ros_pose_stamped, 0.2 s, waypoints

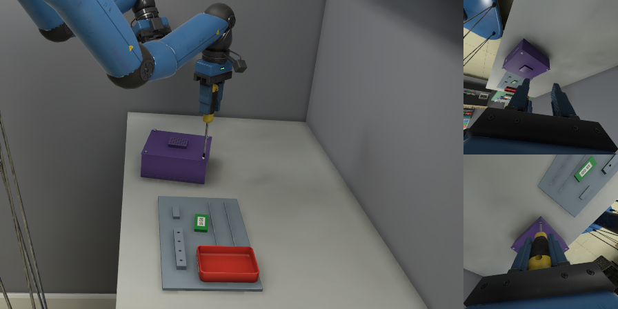R 577 29 218, 0 0 -100, -92 -40 0, 31. L 586 331 251, 13 -59 -80, 99 8 11, 44. Base. Camera -184 -1237 735, 51 76 -40, 85 -51 11
right_pose: {position: {x: 0.5771, y: 0.0288, z: 0.2175}, orientation: {x: -0.837, y: 0.548, z: 0.002, w: 0.001}}
right_gripper: {position: 0.0314}
left_pose: {position: {x: 0.5859, y: 0.3308, z: 0.2507}, orientation: {x: 0.655, y: 0.684, z: -0.177, w: 0.266}}
left_gripper: {position: 0.0442}
base: {forward: 0.0000, left: 0.0000, turn_left: 0.000}

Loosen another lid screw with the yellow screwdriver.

right_pose: {position: {x: 0.5784, y: 0.0288, z: 0.2141}, orientation: {x: -0.949, y: 0.317, z: 0.003, w: 0.000}}
right_gripper: {position: 0.0000}
left_pose: {position: {x: 0.5866, y: 0.3309, z: 0.2502}, orientation: {x: 0.655, y: 0.684, z: -0.177, w: 0.266}}
base: {forward: 0.0001, left: -0.0001, turn_left: 0.000}
